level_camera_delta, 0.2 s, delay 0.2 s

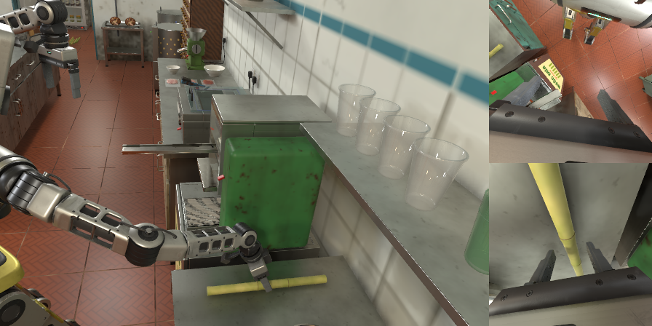R 146 895 863, 41 91 9, -22 0 98, 60. L -492 389 1055, 0 100 0, -84 0 54, 110. Camera 936, 4 49 87, 100 -9 0

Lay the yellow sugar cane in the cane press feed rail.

R501517501500500500500 L500500500
